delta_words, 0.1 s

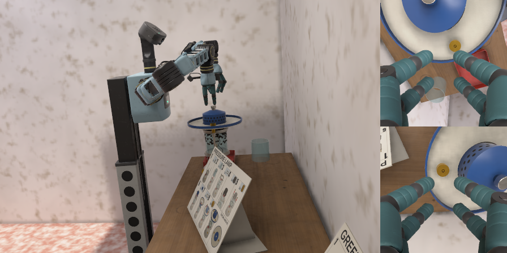R 70 222 1528, 3 98 18, 6 -18 98, 21, tips 19 -18 131, 19 20 132, -19 20 132, -19 -21 132. L 113 203 1737, 3 99 -15, -83 11 54, 22, tips 19 18 131, 19 -20 131, -19 -20 131, -19 21 131. Base. Camera 1414, -2 21 98, 100 9 0

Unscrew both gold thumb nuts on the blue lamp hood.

R right 2 down 14 away 5 close 6t500502500i500497499m500497499r500503500 L left 6 down 28 away 12 tipnear 1 cw 19 tipright 1 close 11t500493498i500509497m500509497r500491497 B500500500
